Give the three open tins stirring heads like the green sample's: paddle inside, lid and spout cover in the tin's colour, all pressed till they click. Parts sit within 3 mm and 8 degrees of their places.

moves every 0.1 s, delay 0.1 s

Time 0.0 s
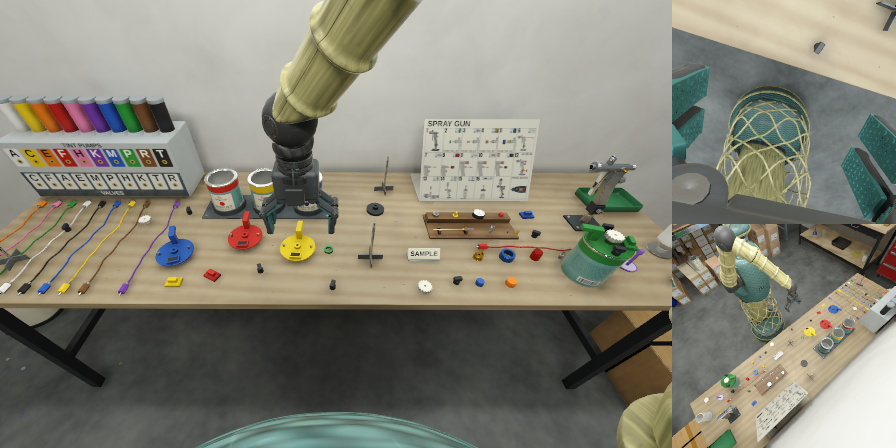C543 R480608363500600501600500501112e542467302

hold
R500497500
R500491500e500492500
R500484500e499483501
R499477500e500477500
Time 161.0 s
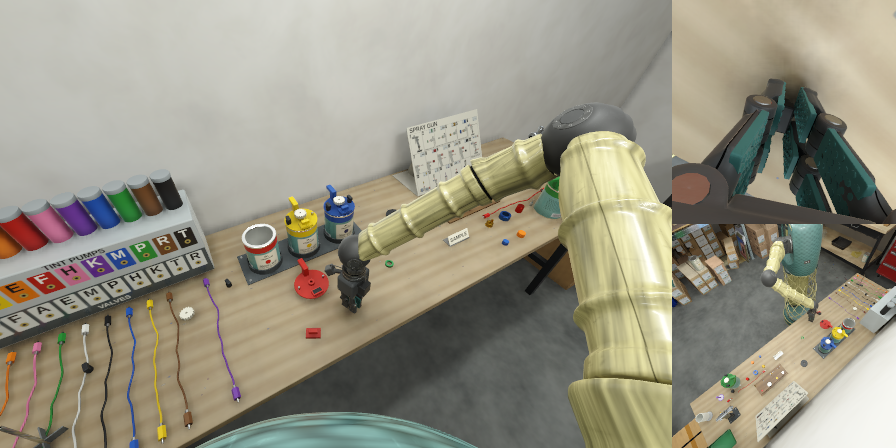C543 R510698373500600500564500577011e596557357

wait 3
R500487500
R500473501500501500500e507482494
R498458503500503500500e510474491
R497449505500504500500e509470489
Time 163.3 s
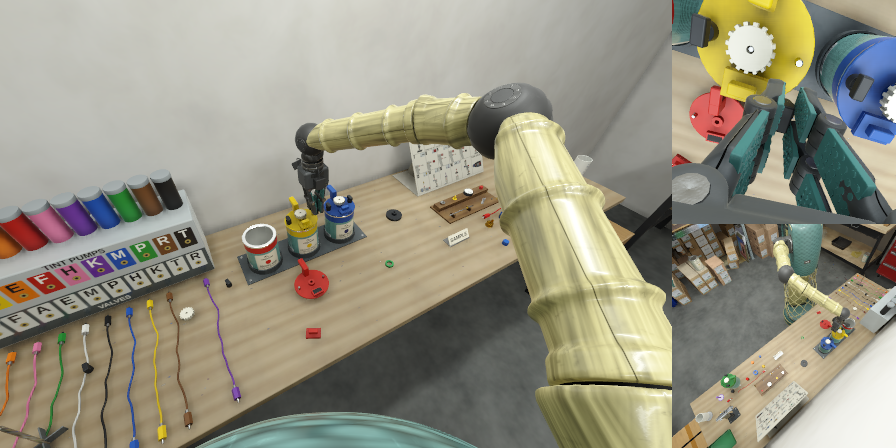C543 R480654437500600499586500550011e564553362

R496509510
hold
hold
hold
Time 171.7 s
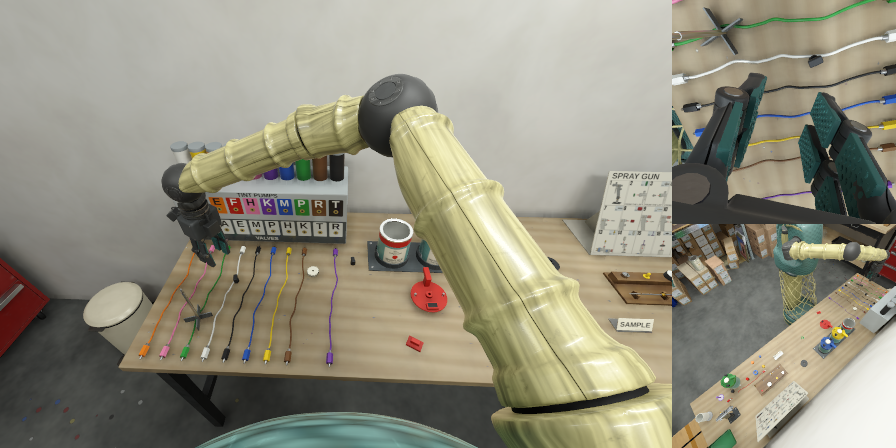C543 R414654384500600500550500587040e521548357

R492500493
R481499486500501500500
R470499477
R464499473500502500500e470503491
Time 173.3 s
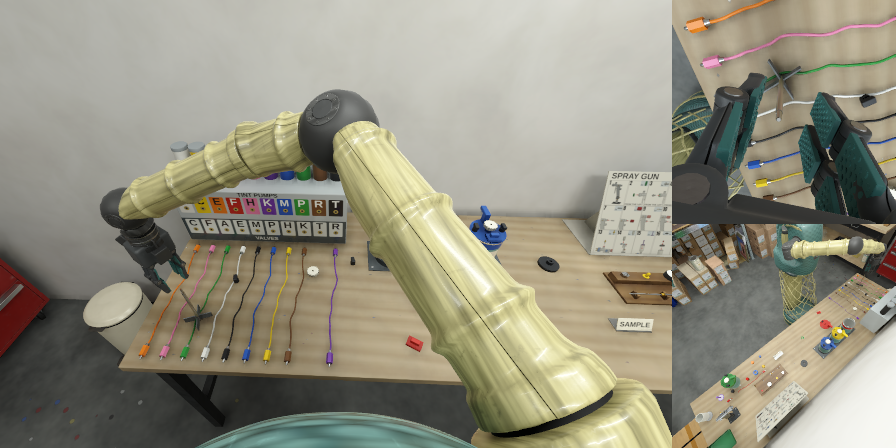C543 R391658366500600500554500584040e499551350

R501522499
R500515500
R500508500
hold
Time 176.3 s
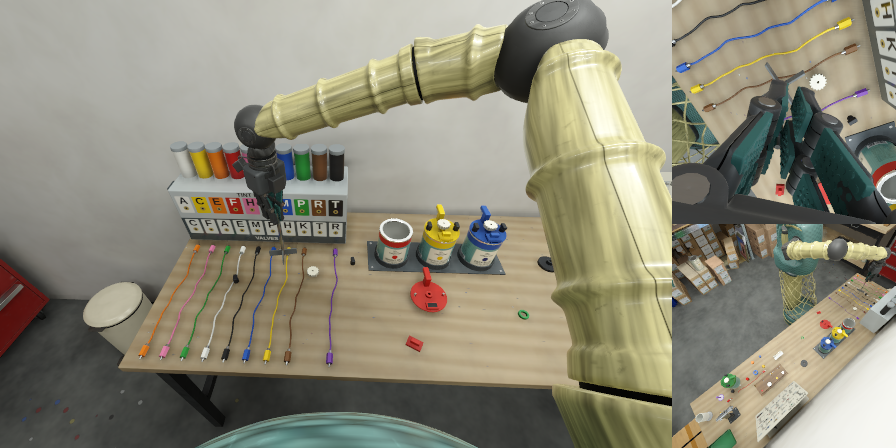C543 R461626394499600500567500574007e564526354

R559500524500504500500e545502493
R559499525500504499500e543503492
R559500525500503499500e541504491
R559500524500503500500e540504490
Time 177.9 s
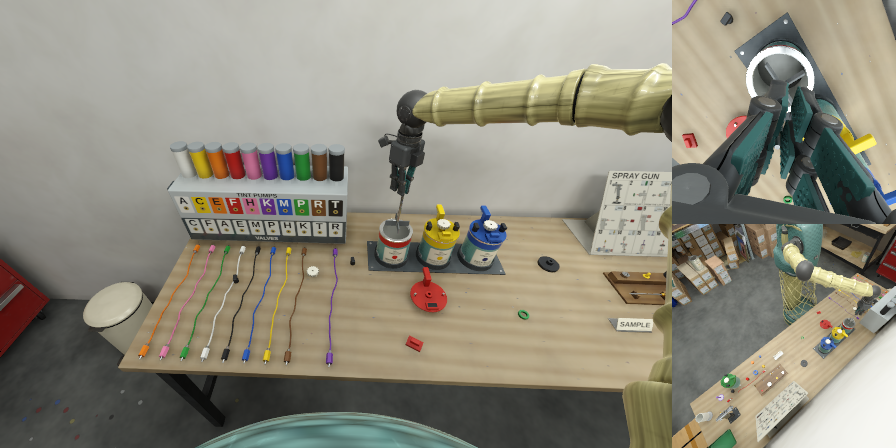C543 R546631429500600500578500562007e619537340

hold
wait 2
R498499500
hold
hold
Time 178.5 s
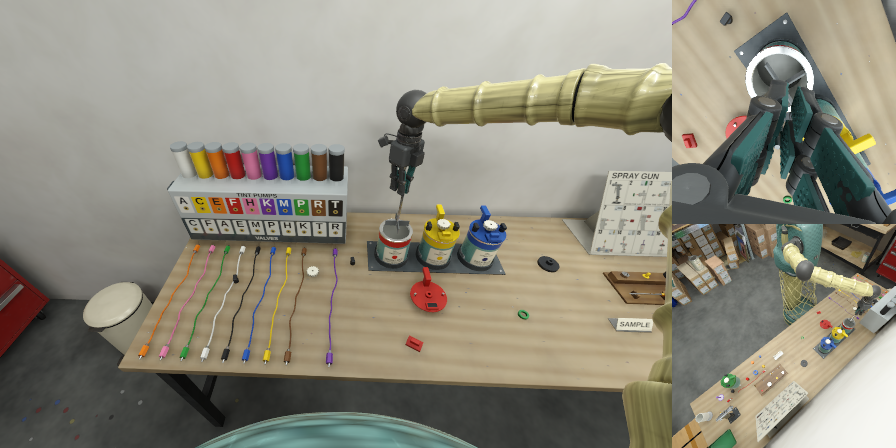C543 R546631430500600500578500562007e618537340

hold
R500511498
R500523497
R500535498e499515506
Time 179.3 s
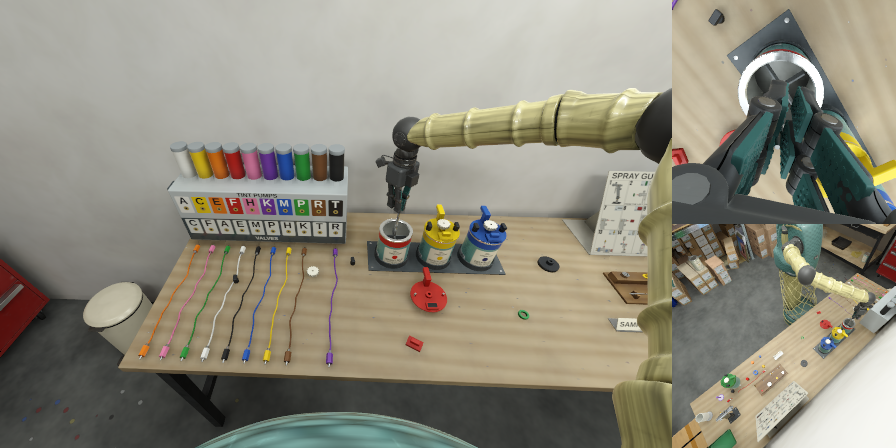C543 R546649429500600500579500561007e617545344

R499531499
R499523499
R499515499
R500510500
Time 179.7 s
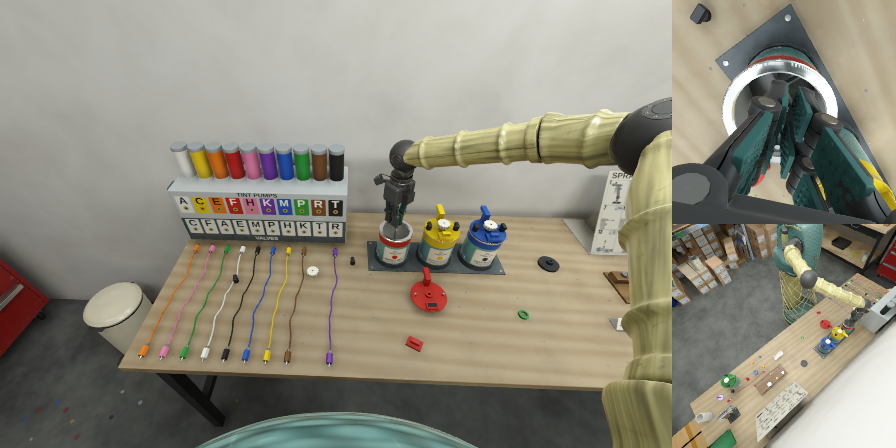C543 R546664429500600500579500562007e615552347

R500506500
R500503500
hold
hold
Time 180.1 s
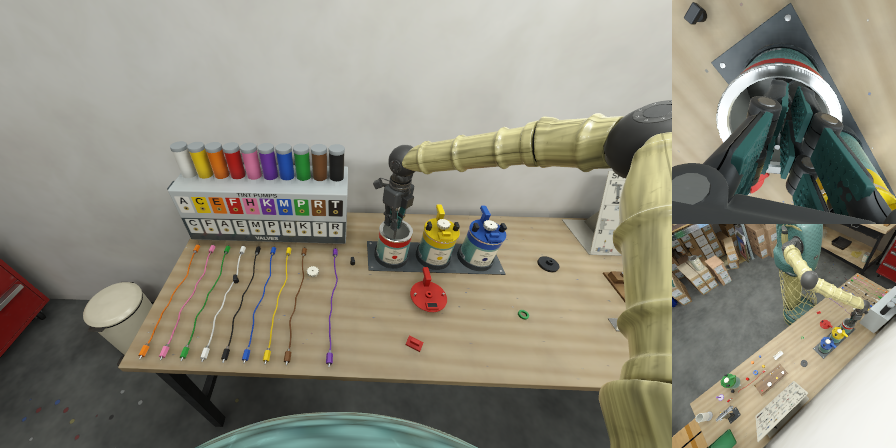C543 R546666429500600500579500562007e614553348

R500500500
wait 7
R499500500500500500515
hold
hold
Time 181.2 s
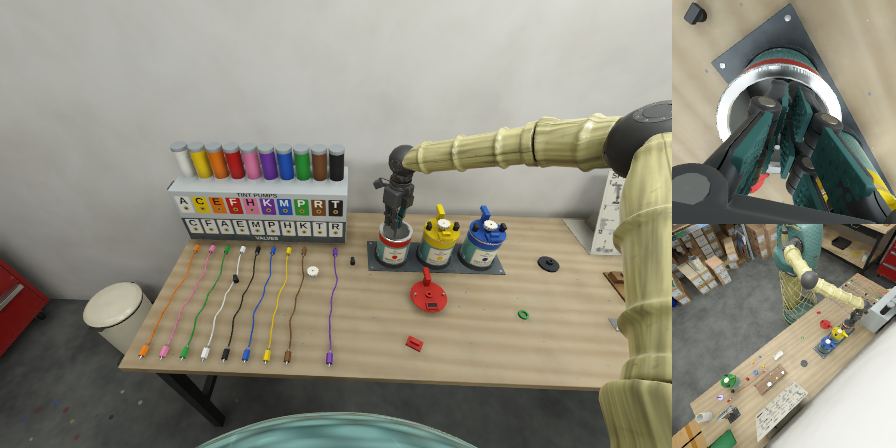C543 R545666429500600500579500562010e614553348

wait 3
R500499500
hold
R501499500
hold
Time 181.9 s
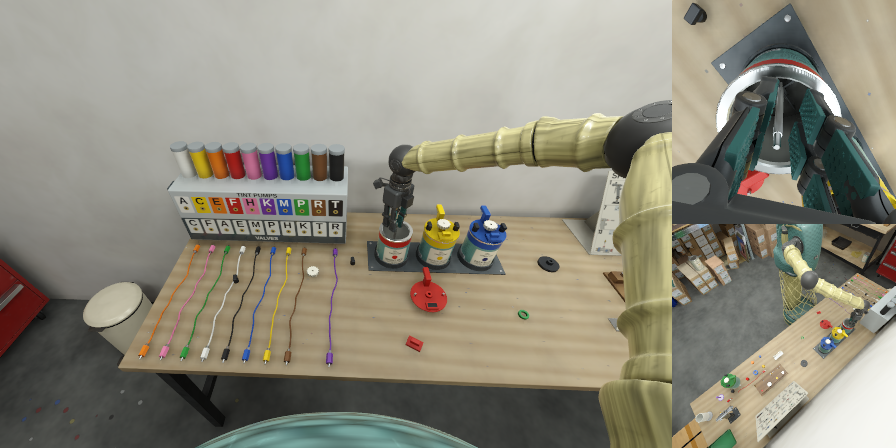C543 R546666429500600500579500562022e614553348

hold
R500498499
R500489499
R500478498500500500518
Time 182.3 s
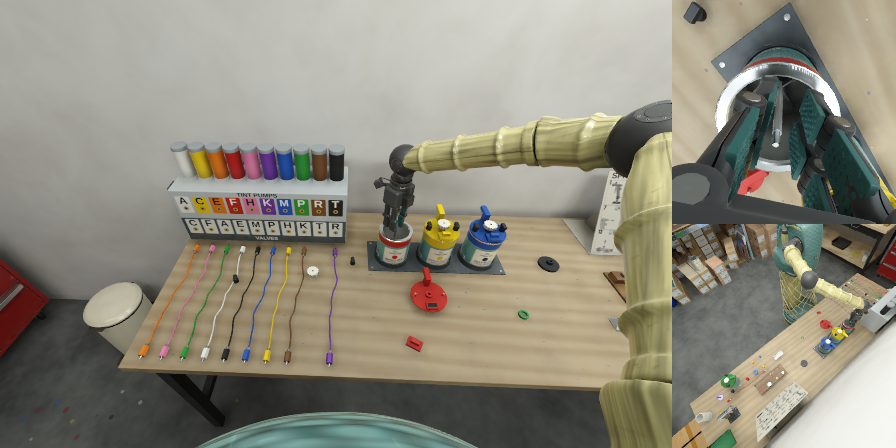C543 R546665429500600500579500562022e615552347

R502469494500503500500e508483491
R506467487500506500500e515481486
R514471472500509500500e525478478
R522478459500511500500e533478471
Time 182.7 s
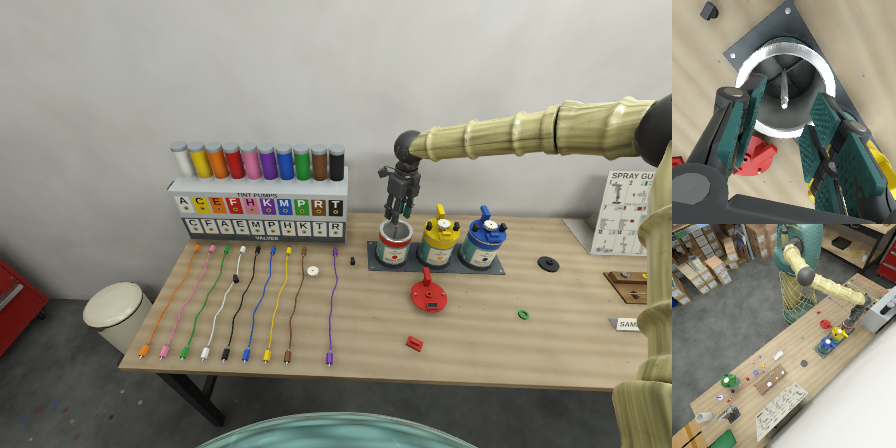C543 R548653425500600500582500557040e619546343

R525487454500512500500e535482468
R524494455499512500500e532488470
R522500458499512500500e529492472
R520504461499512500500e527496474
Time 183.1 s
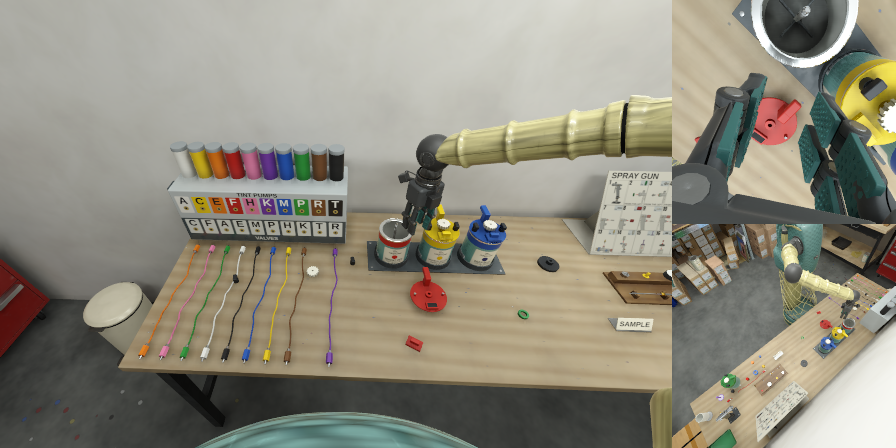C543 R560648404500600501592500539040e636537327

R522514459499514500500e526502476
R523526458499515500500e525507478
R519538464499515500500e517512487
R514547473499514500500e509516497
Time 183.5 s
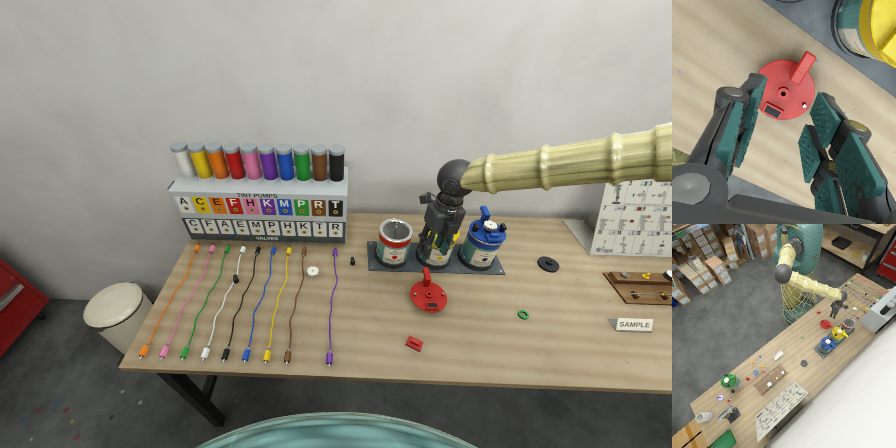C543 R568656389499600501598500521040e645538320

R508550483499513499500e503520506
R504548490500511499500e498521511
R501537495500508500500
R500525497500505500500
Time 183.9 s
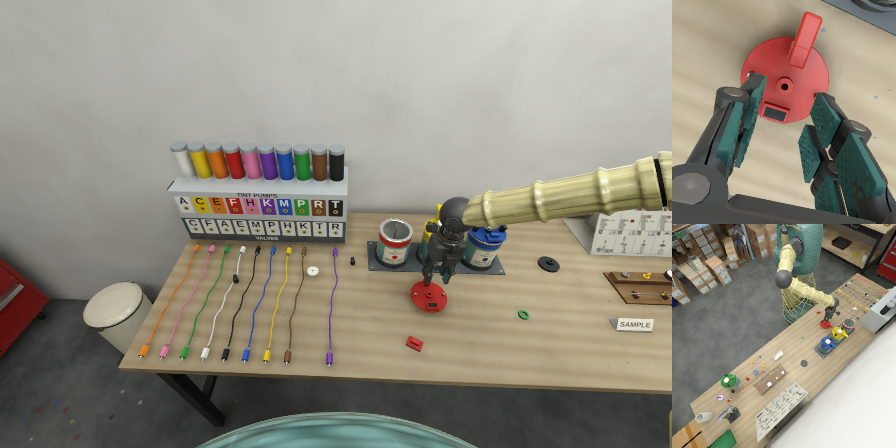C543 R572677382500600500600500503040e646546321

R500511499
R500503500
hold
hold
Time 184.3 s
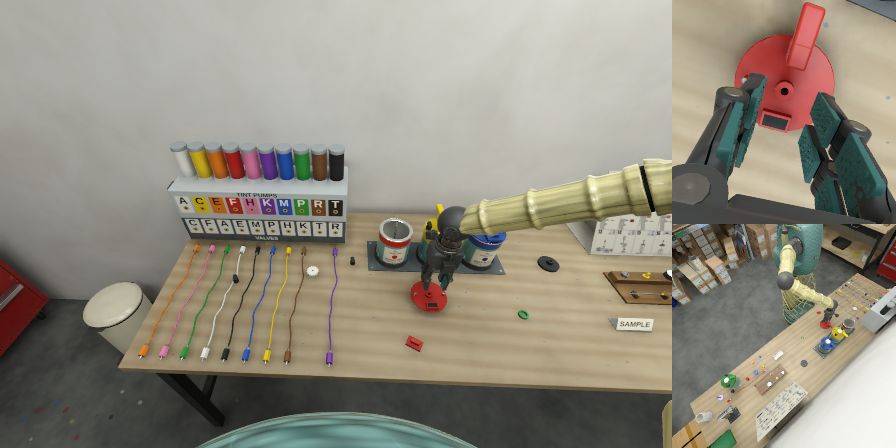C543 R572682382500600500600500500040e645549323

R500512500
R500523501e497514508
R500529501
R500527500
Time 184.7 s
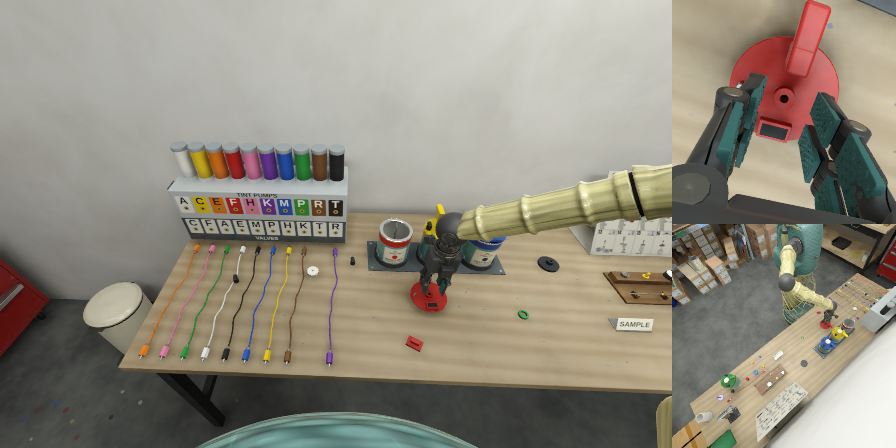C543 R572689382500600500600500500040e644552325

R499522499
R499515499
R499507500
R500502500
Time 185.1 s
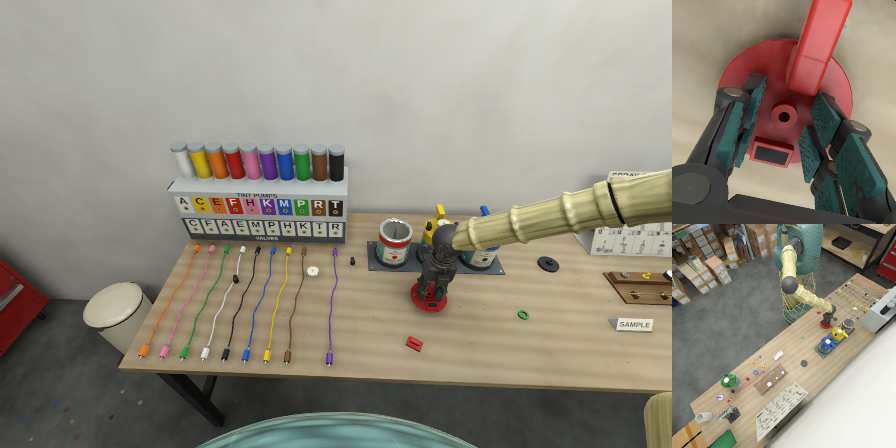C543 R572697382500600500600500500040e641557329

hold
R500500500500500500460
hold
hold
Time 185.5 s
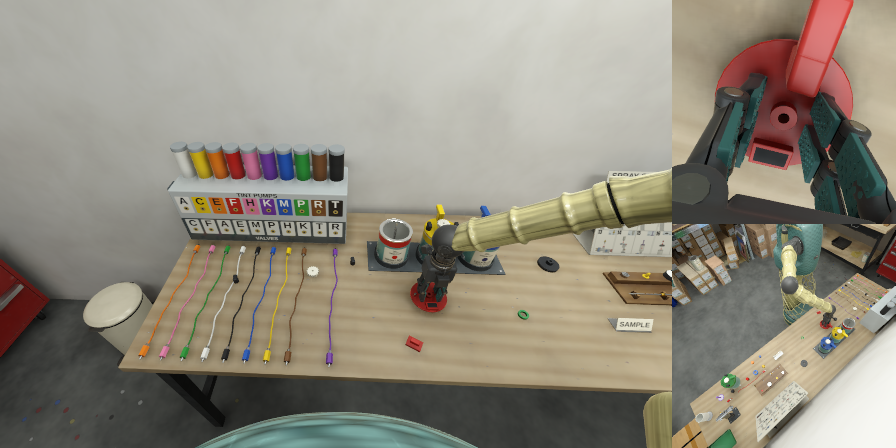C543 R572697382500600500600500500036e641557329

R499500500
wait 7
R499501500
hold
hold
R499489500e507497493
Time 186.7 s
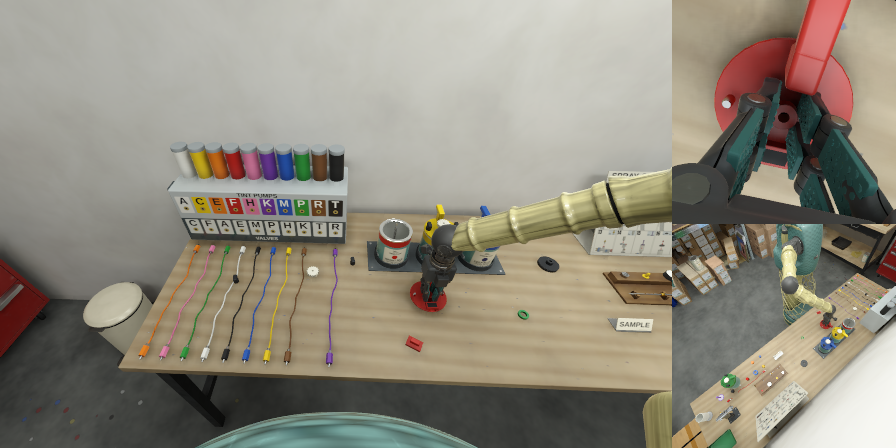C543 R572697382500600500600500500017e641557330

R500475500
R500459500
R498449501500501500500e509475483
R496443504e509475482
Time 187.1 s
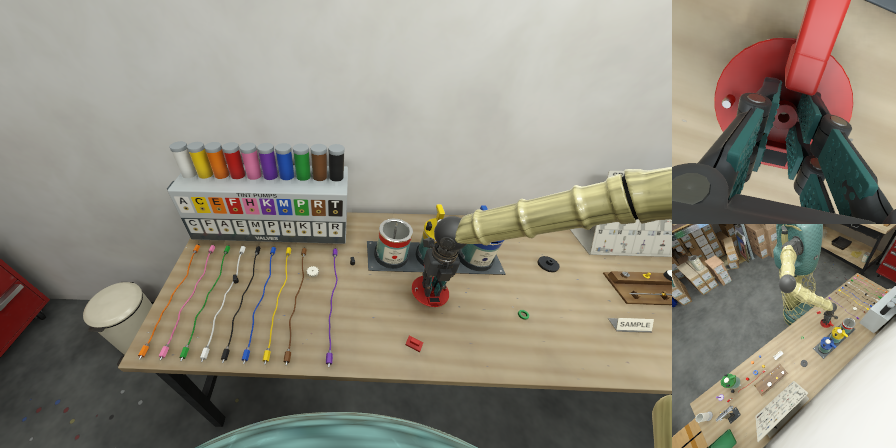C543 R572685382500600501600500500017e645549323

R496443507499501500500e506475484
R494442512e501474488
R490444517e496476494
R485449525500501500500e488479503
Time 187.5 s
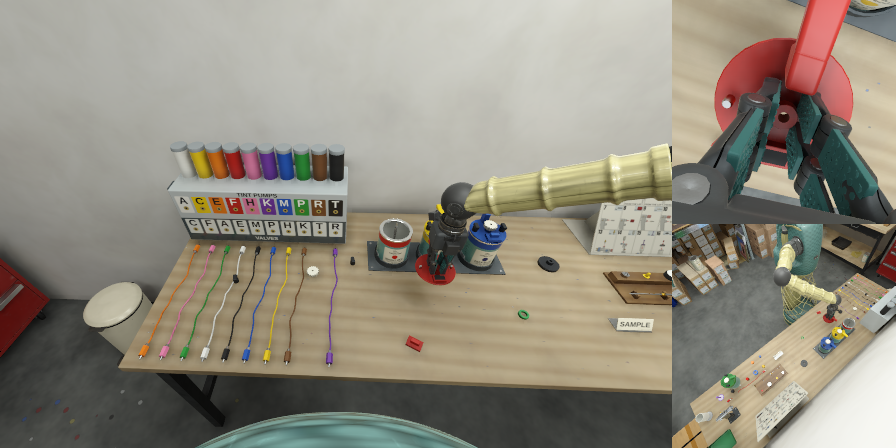C543 R570663385500600500600500499017e647541318

R482456533e481482511
R478470541e473489522
R474483547500501500500e467496530
R472496550e462503535
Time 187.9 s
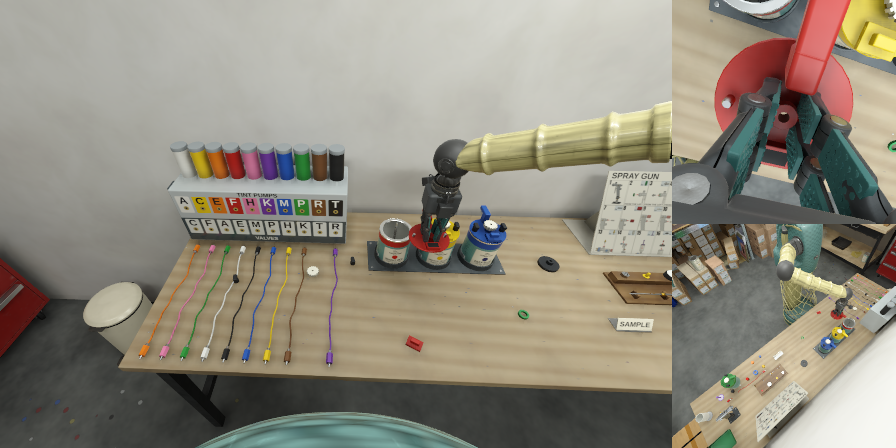C543 R562644401500600500600500498017e635534326

R471505551e461510536
R474514545501501500500e464516533
R480521537e469518528
R488523523e480516519
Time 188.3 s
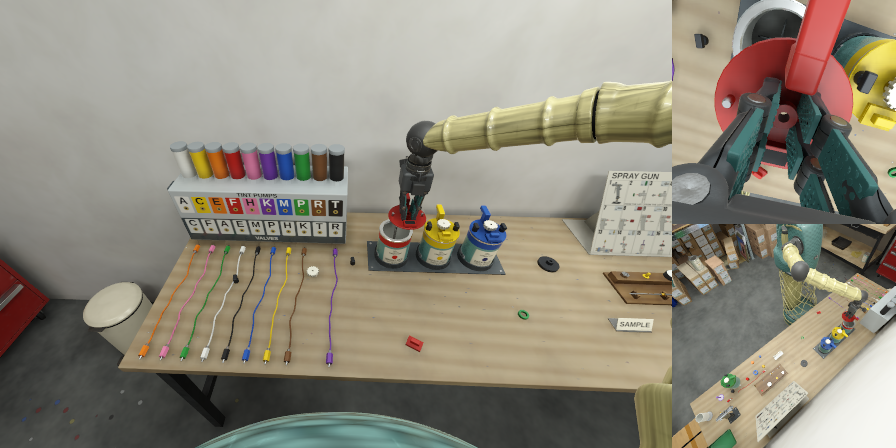C543 R550647421500600499600500496017e620539340

R494520511e490513511
R499512503
R500504499
hold
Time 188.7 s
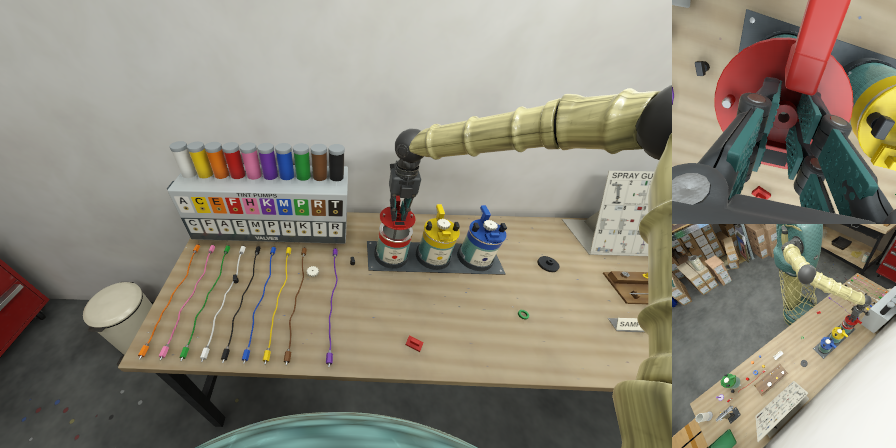C543 R548654426500600500600500496017e617543343

hold
hold
R500502499500501500500
R500504499
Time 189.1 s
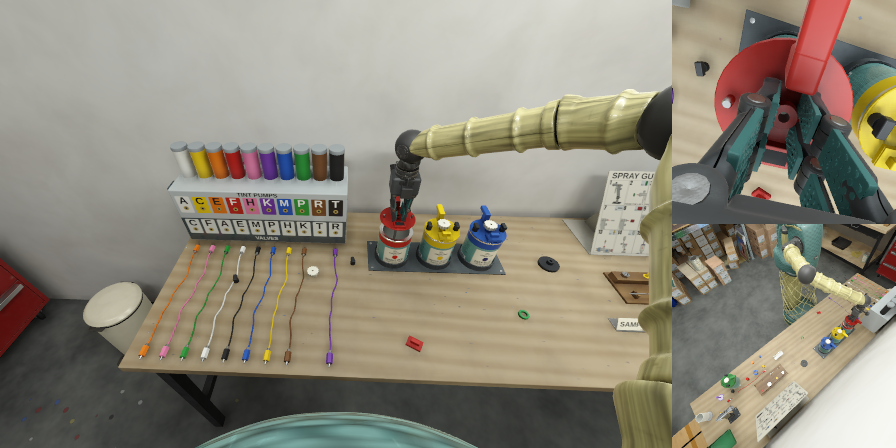C543 R548654426500600500600500496017e617543343

R499505499500501500500
R499505500
R499505500
R500505499
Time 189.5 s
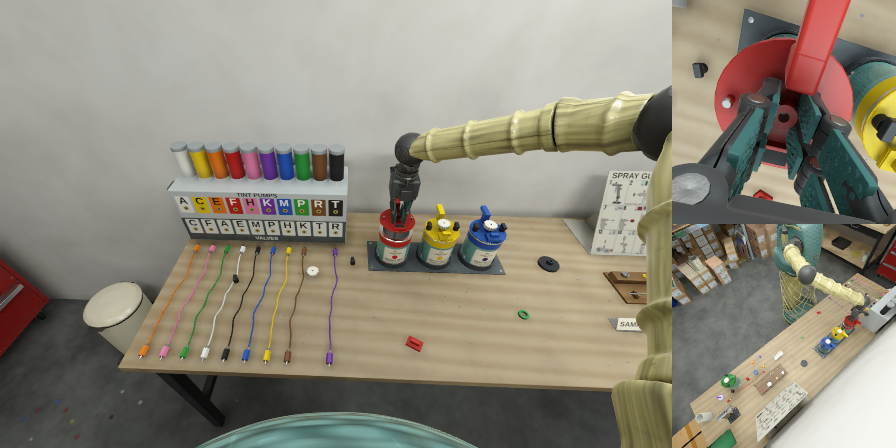C543 R548657426500600500600500495017e616544344

R500504499
R499504500
R499505500
R500506499
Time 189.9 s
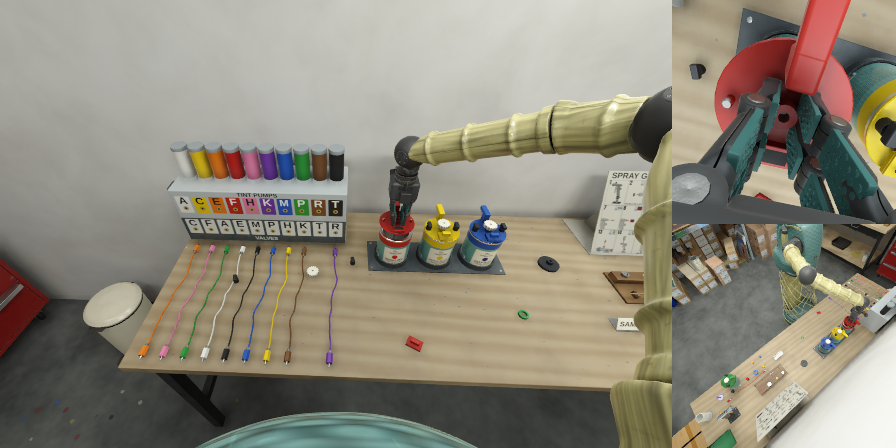C543 R548659426500600500600500495017e616545345

R500505499
R500505500
R500505500
R499505500
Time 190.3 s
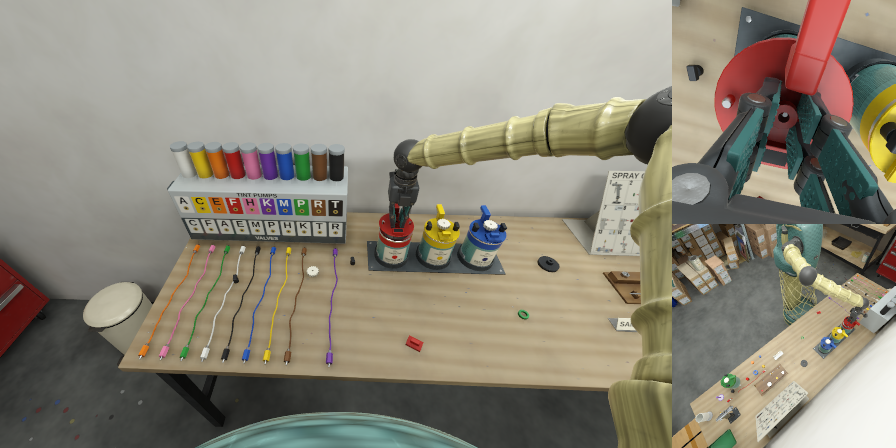C543 R548661426500600500600500495017e615546345

R499505500
R500505499
R500505499e502506501
R500505500
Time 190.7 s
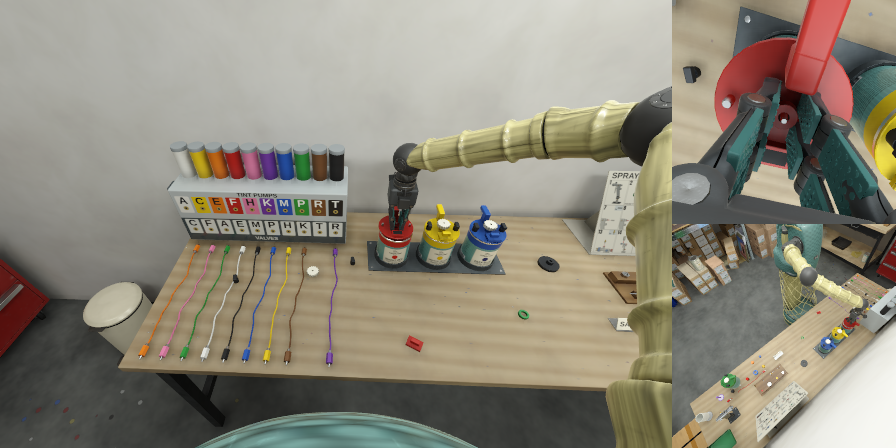C543 R548664426500600500600500495017e615547346

R500506500
R499505500
R499505500
R499507500
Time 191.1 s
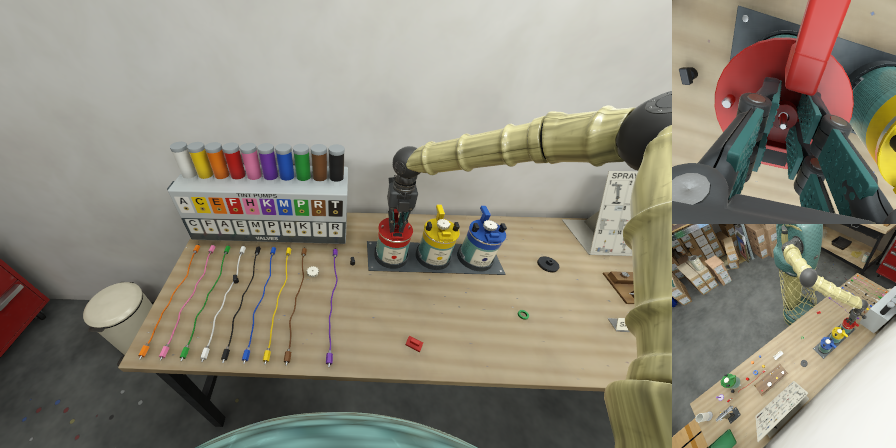C543 R548666426500600500600500495017e615549346

R499509500
R499512500
R500514499
R500517499
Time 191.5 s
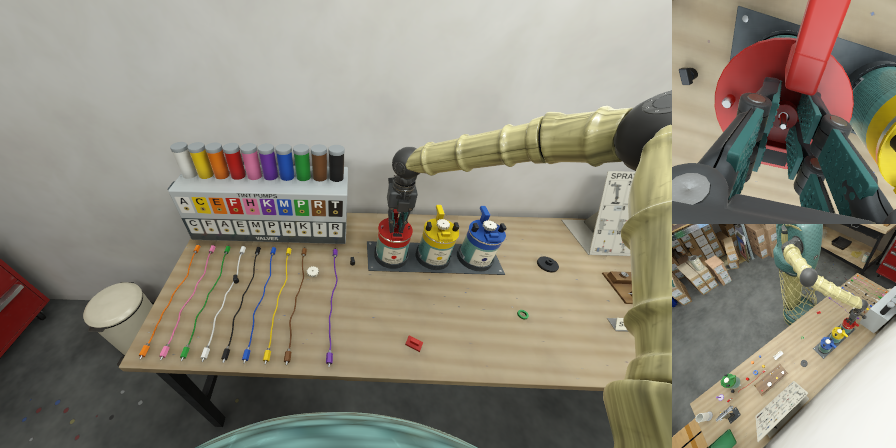C543 R548666427500600500600500495017e615549347

R499518500
R499520500
R500502502500500500500
R499502501
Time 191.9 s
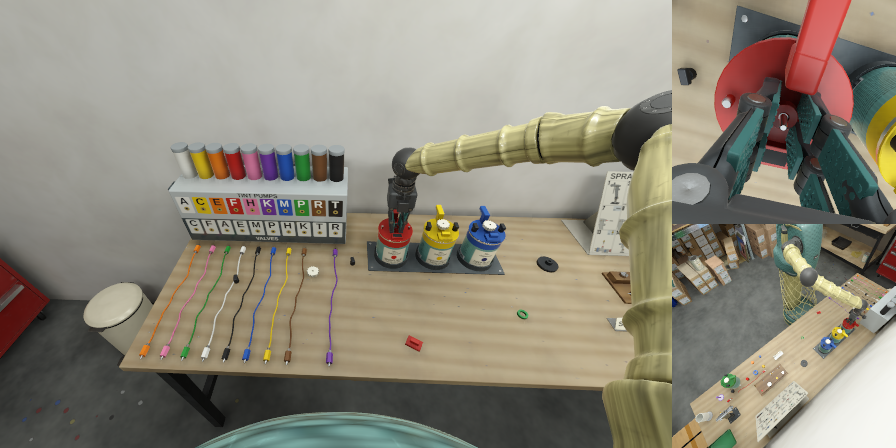C543 R548667427500600500600500495017e614549348

R499502501
hold
hold
hold
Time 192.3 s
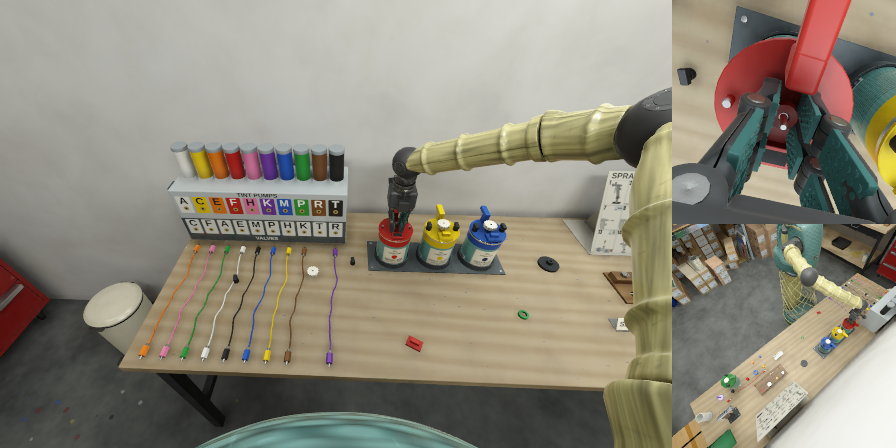C543 R548666426500600500600500495017e614548347

R500500500
hold
hold
hold
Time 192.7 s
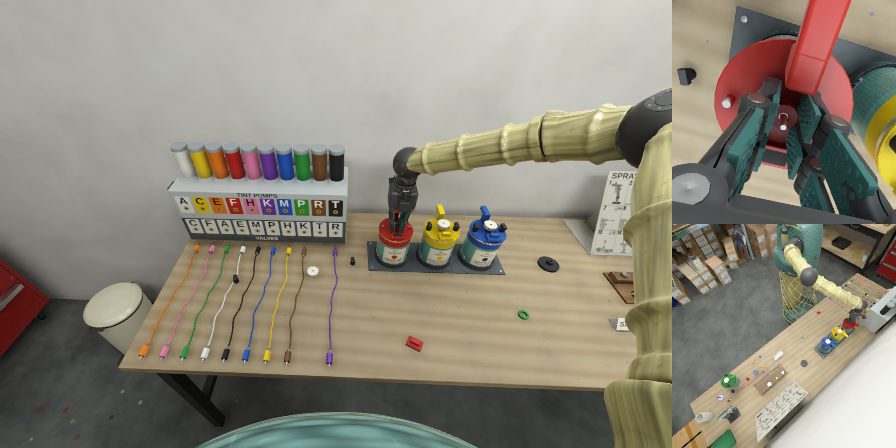C543 R548666426500600500600500495017e615548346

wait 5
R500500500500500500513
hold
hold
hold
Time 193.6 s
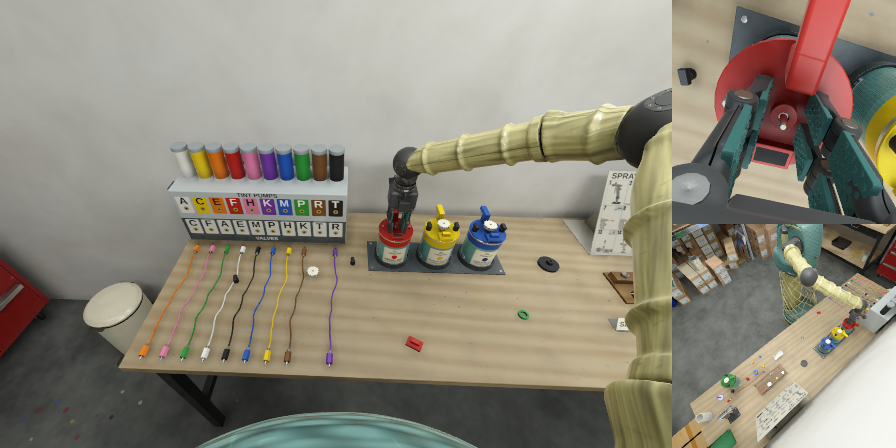C543 R548666426500600500600500495030e615548346

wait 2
R499489499
R498479498499500500514
R499475491500498500500
R500479481500494500500e515488487
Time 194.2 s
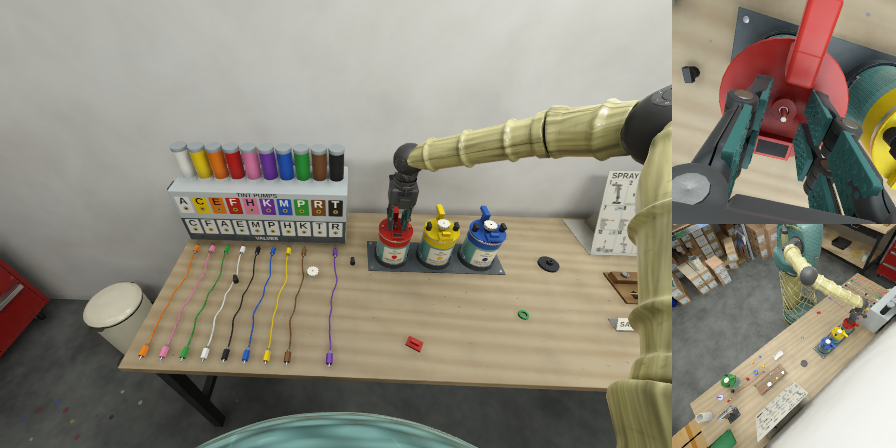C543 R548662426500600500600500495031e615545345

R502484466500490500500e523488482
R503491451499486500500e526486478
R504496442499483501500e529487475
R503498438500480500500e529490474
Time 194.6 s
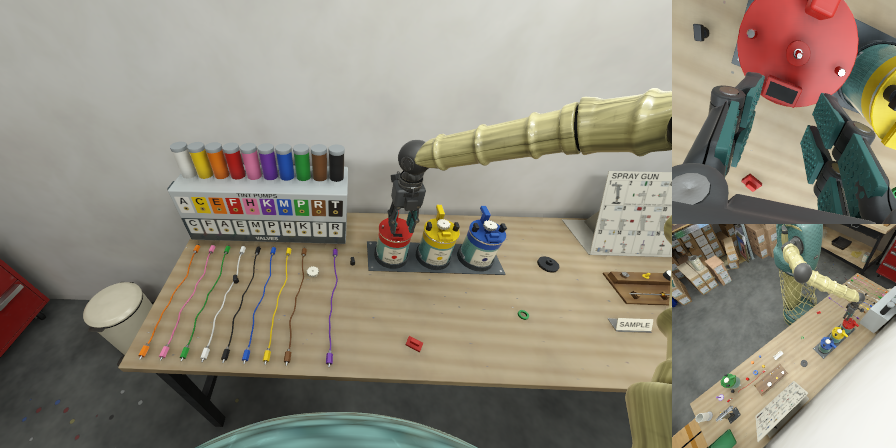C543 R549655412500600500600500509044e623539338

R504500438500479500500e527493475
R504502439499479500500e526496476
R503506438499478500500e524499478
R503510438499478500500e521502481
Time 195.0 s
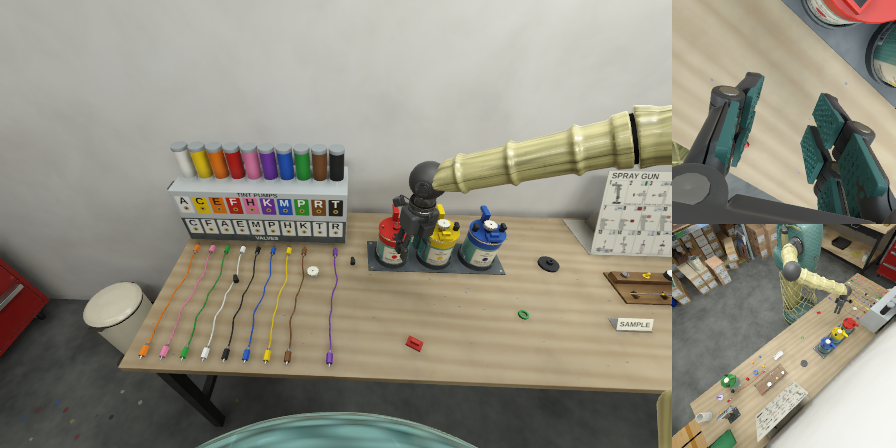C543 R551655382500600501591500542044e638535324

R503516440499478500500e519505484
R503522443499478500500e515509489
R503532449499480500500e510515496
R502540456499481500500e505520504
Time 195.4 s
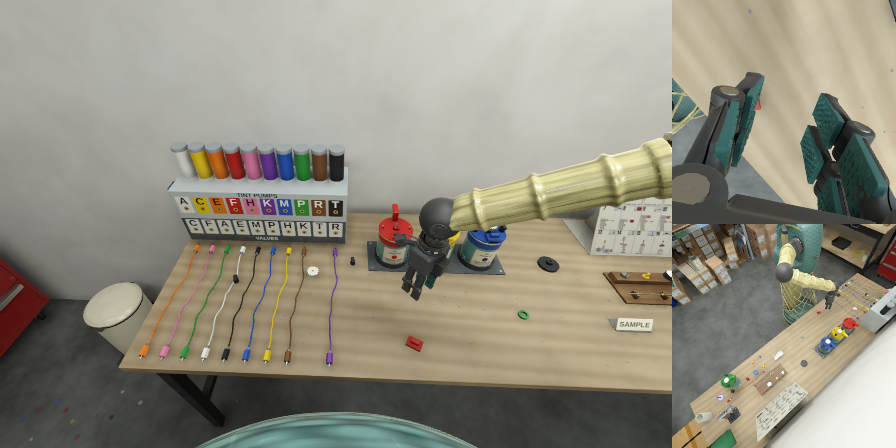C543 R552662360499600501575500566044e644537320

R501545468499483500500e498524512
R501546479499485500500e494526516
R500538489500489500500
R499527496500493500500
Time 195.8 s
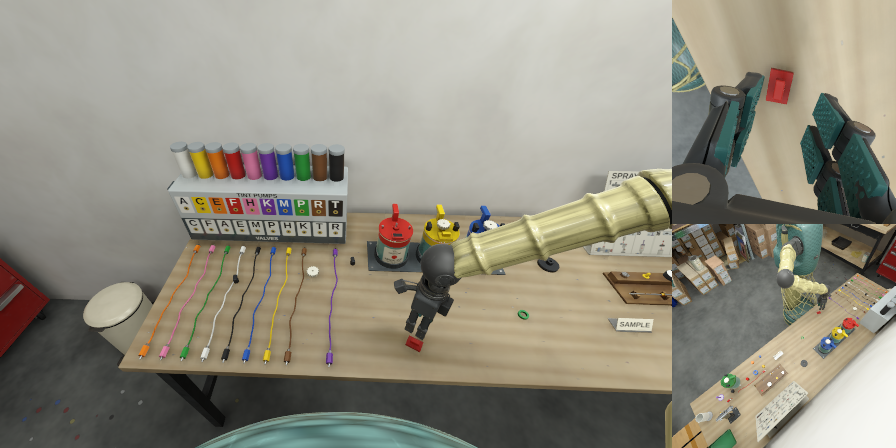C543 R553680345500600500556501583044e644547324

R499513499
hold
hold
hold
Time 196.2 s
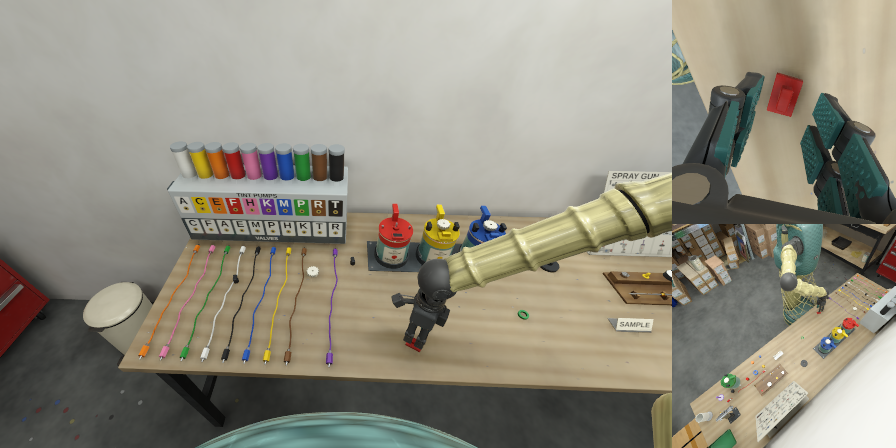C543 R553688344500600499550501586044e642551327

R500500500
R500505500500500500481
R500514499
R500520500
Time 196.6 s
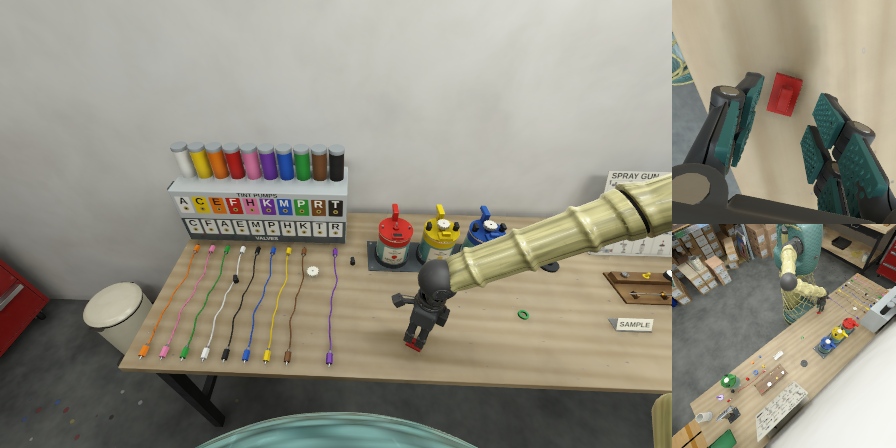C543 R553689344500600499550501586039e641552328

R500521500e497516507
R500519499e499516505
R500514500
R500508500
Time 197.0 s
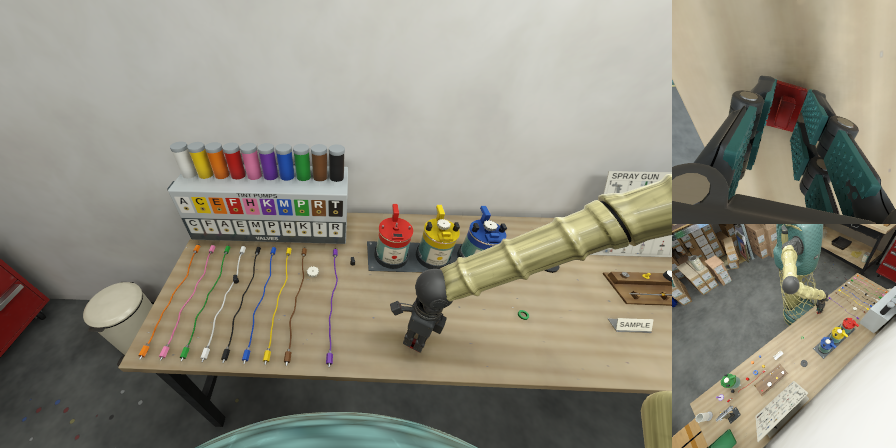C543 R553697344500600499550501586025e640558330

hold
hold
hold
R500500500500500500475
hold
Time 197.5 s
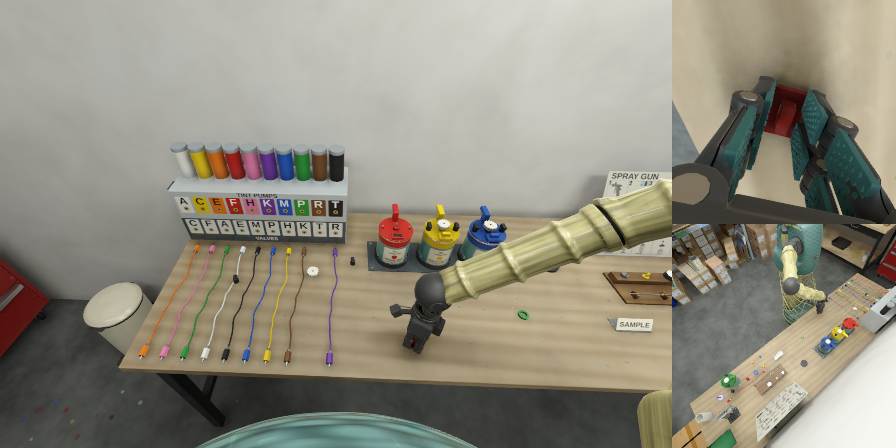C543 R553700344500600500550501586025e640559331

hold
hold
hold
hold
R499488500501499500500
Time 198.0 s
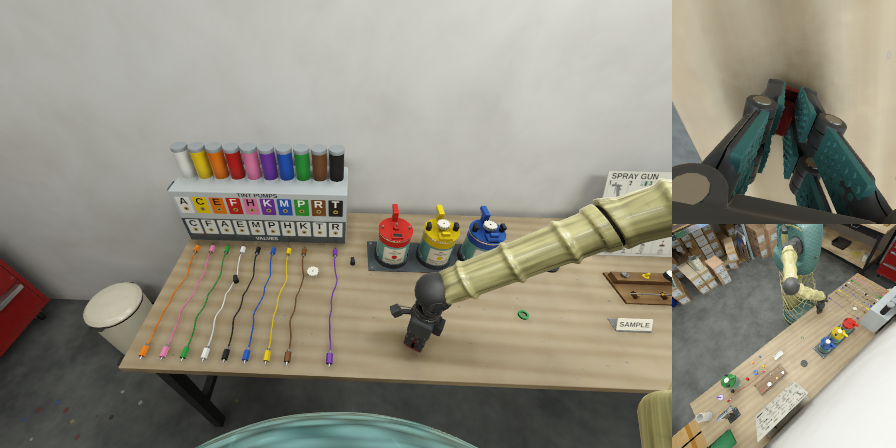C543 R553700344500600499550501586011e640559331

R499474500501498500500
R499460502500497500500e505471487
R499452505499495499500e506467484
R499447512499493499500e506464482
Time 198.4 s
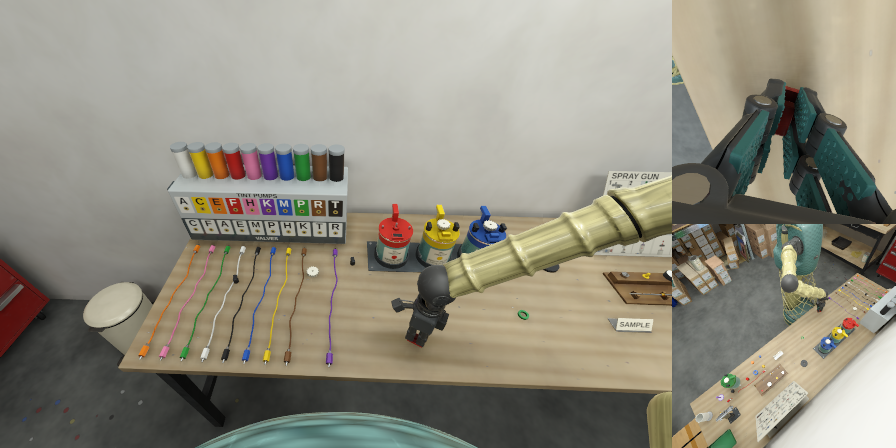C543 R553690345499600501548500588011e641552328

R498445518500492500500e504464481
R497449527500491500500e500469486
R497455536500491499500e496475492
R495465545499491500500e491483501
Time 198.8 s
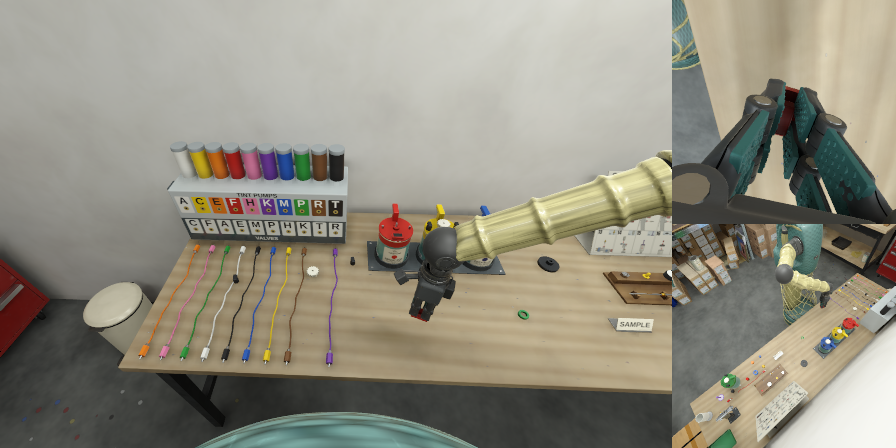C543 R553667352500600501538500593011e644537320

R495473551500491500500e488490507
R495484551500492500500e486497513
R495492549501492500500e484502516
R496497547501493500500e484504517
